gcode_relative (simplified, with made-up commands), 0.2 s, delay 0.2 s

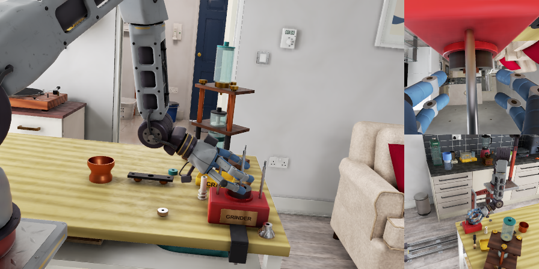R 644 -453 115, 3 -91 -42, 100 2 2, 67, tips 19 -42 146, 18 42 146, -18 42 146, -18 -42 146. Base. Camera -230 -342 454, 96 0 -26, 3 -100 10

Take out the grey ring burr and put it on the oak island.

G91 G1 X0.1 Y0.0 Z-5.7 A0.0 B0.0 C0.0 S53.2
M100 (thumb) 0.0 7.2 0.0
M100 (index) 0.0 -7.1 0.0
M100 (middle) 0.0 -7.1 0.0
M100 (ring) 0.0 7.1 0.0
